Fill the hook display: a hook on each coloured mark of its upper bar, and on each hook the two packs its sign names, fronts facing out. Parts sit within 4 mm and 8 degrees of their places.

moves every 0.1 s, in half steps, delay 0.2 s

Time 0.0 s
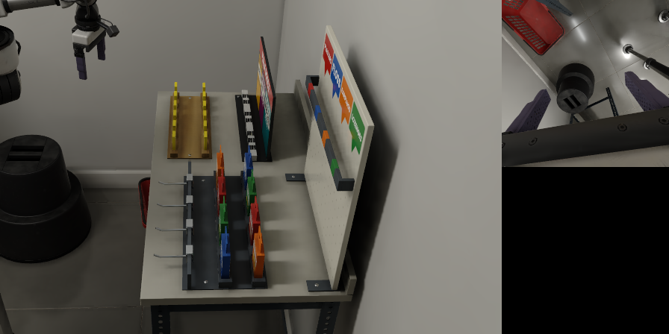C537 R404716639498600503475502403110e319670613

hold
B499499495
B498498484
B496496468
B494493453
B492492441
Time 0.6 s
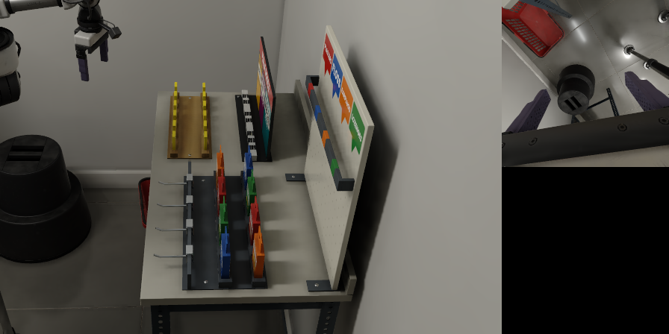C537 R411716632498600503469502405110e323670612

B491491434
B491491432
B491491434
B492492439
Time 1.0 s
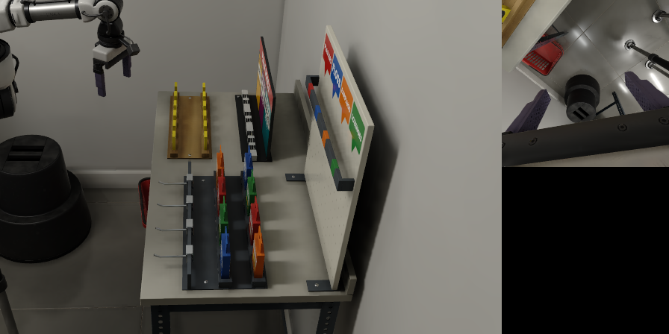C537 R428716610498600503453502412110e340670605

B494493449
B496495463
B497497479
hold
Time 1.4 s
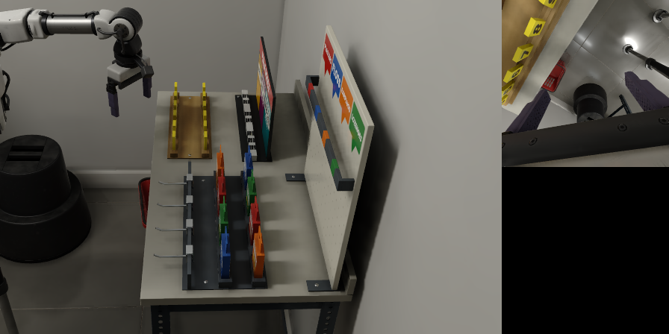C537 R441715588499600503440502420110e353669596

hold
hold
hold
hold
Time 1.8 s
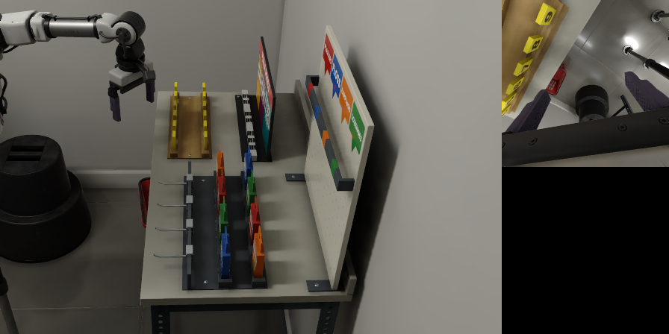C537 R441716587499600503439502421110e353670596

R505500482499496498460
R511500461499492496460
R520500436498490492460
R526500417497486490500e527506507
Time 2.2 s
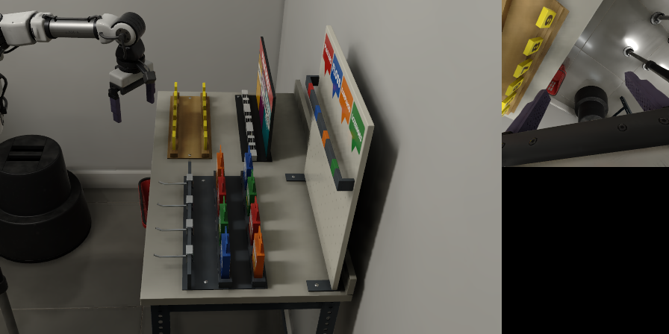C537 R442716583500600503442503419110e354670596

R530500404495484489500e538504508
R531498401495482489460e544502508
R532498399495482489473e552502507
R531498399495482489500e560496505
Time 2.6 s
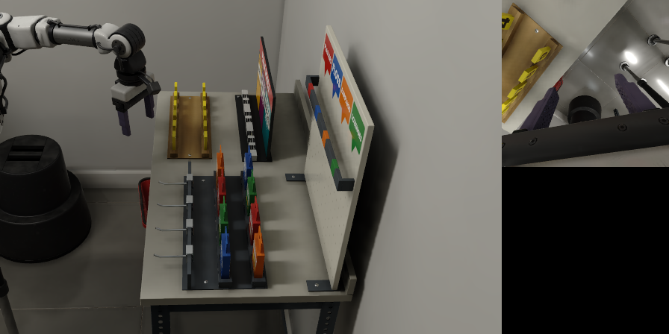C537 R448715563508600501452505413068e362671597

R531500399495482489500
R531498401495482489500
R533498400495482489500
R533500400495482489500
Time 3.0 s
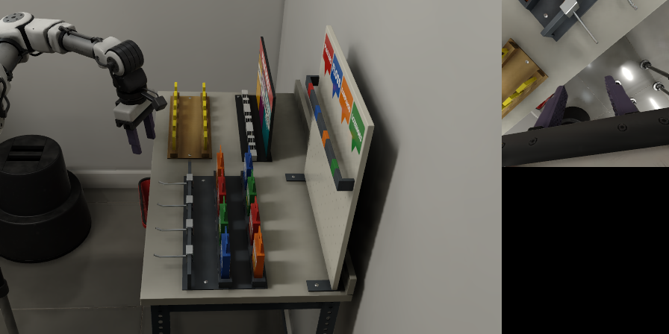C537 R455715542516599500464506407056e376670598

R531500399497482488500e597488488
R531498399497482488500e603482480
R531498401494482487500e604482469
R531498401494482487500
